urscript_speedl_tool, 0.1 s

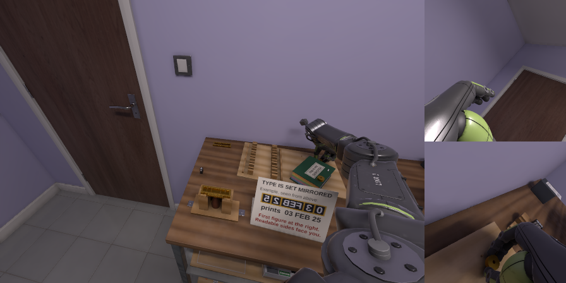R 515 550 606, 0 100 -1, 99 0 17, 16, tips 16 32 123, 24 63 125, 5 62 124, -9 40 59, -21 40 54. L -492 81 -24, 14 -12 98, 92 38 -8, 96, tips 15 12 123, 21 -106 124, 4 -106 125, -13 -107 122, -28 -104 102. Base. Head -33 36. Camera 573, 0 59 81, 100 0 0

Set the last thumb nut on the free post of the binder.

speedl(in_tool([0.000, 0.001, -0.050, 0.00, 0.00, 0.00]), a=5) # right
rq_move(253) # right
set_thumb([0.000, 0.000, 0.000]) # right
set_index([0.000, 0.000, 0.000]) # right
set_middle([0.000, 0.000, 0.000]) # right
set_ring([-0.009, 0.008, -0.013]) # right
set_little([-0.004, 0.011, -0.011]) # right
speedl(in_tool([0.000, 0.000, 0.000, 0.00, 0.00, 0.00]), a=5) # left
rq_move(0) # left
set_thumb([0.000, 0.000, 0.000]) # left
set_index([0.000, 0.000, 0.000]) # left
set_middle([0.000, 0.000, 0.000]) # left
set_ring([0.000, 0.000, 0.000]) # left
set_little([0.000, 0.000, 0.000]) # left
set_base([0.000, 0.000, 0.00])
set_head([0.00, 0.00])
